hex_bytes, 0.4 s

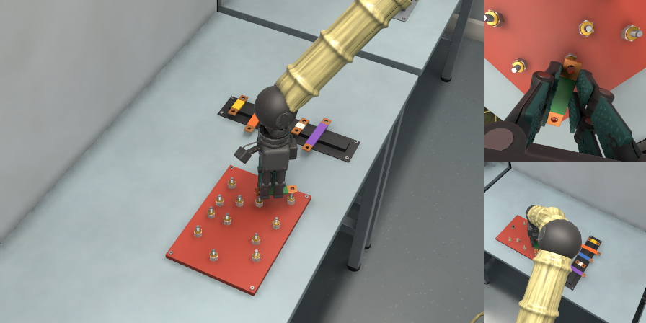R 99 1217 1105, 1 100 -1, -12 1 99, 21. Base. Camera 1289, 2 72 70, 100 -3 0

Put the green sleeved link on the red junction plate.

80180881E800800800E54800800800
